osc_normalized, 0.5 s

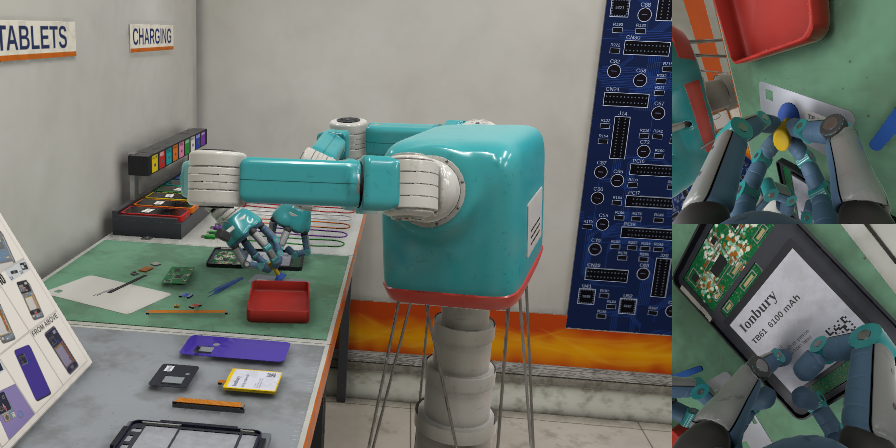R 409 53 820, 35 13 -93, -87 -31 -37, 5, tips 0 1 123, 19 0 91, 0 19 91, -19 0 91. L 367 154 836, -67 -12 -73, 39 78 -49, 11, tips 0 12 120, 13 0 123, 0 -13 122, -12 0 120. Base. Camera -283 1464 1303, 35 -90 -25, -93 -38 4

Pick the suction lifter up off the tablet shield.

[0.000, 0.000, 0.000, 0.000, 0.000, 0.000, 0.87, 0.000, 0.000, 0.000, 0.000, 0.000, 0.000, 0.000, 0.000, 0.000, 0.000, 0.000, 0.000, 0.016, 0.003, 0.164, 0.015, -0.097, 0.002, 1.00, 0.000, -0.007, -0.014, 0.000, 0.000, 0.000, 0.000, -0.002, 0.007, 0.006, 0.000, -0.011, 0.000, 0.000, 0.000]
